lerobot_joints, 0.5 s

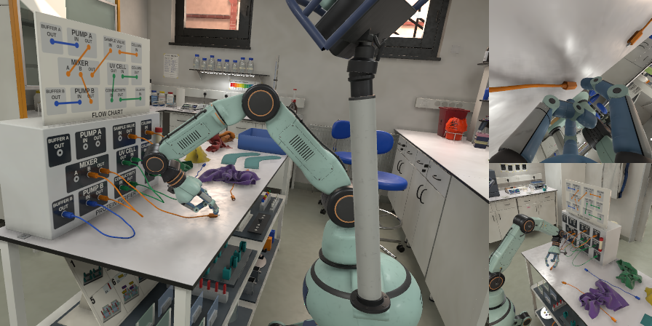R joints -13 29 89 -20 92 161, 377 14 24, -53 -43 -73, -56 -47 69, 38, tips 0 28 103, 23 14 147, -23 13 146. Torso joints 145. Base. Camera 10 928 455, 27 -93 -25, -95 -29 8
{"j1.pos": -13.2, "j2.pos": 28.6, "j3.pos": 89.2, "j4.pos": -19.7, "j5.pos": 91.8, "j6.pos": 160.9, "grip.pos": 27, "thumb_x.pos": 0.0, "thumb_y.pos": 27.9, "thumb_z.pos": 102.6, "index_x.pos": 23.1, "index_y.pos": 13.5, "index_z.pos": 146.6, "middle_x.pos": -23.0, "middle_y.pos": 13.2, "middle_z.pos": 146.4, "t1.pos": 144.9, "forward.pos": 0.0, "left.pos": 0.0, "turn_left.pos": 0.0}

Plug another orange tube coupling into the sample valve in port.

{"j1.pos": -13.4, "j2.pos": 30.5, "j3.pos": 88.9, "j4.pos": -19.9, "j5.pos": 90.1, "j6.pos": 161.3, "grip.pos": 27, "thumb_x.pos": 0.0, "thumb_y.pos": 28.0, "thumb_z.pos": 102.5, "index_x.pos": 23.4, "index_y.pos": 13.1, "index_z.pos": 146.1, "middle_x.pos": -23.6, "middle_y.pos": 12.4, "middle_z.pos": 146.5, "t1.pos": 144.9, "forward.pos": 0.0, "left.pos": 0.0, "turn_left.pos": 0.0}
